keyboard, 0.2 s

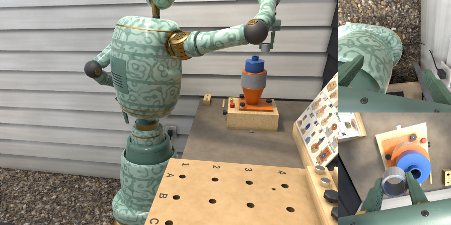R 442 277 1408, 2 100 0, -98 2 20, 40. L -254 758 1719, 10 99 -5, 55 -1 84, 110. Base. Camera 1395, -1 39 92, 100 4 0

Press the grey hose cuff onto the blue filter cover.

R> a28 f5 w15 x10
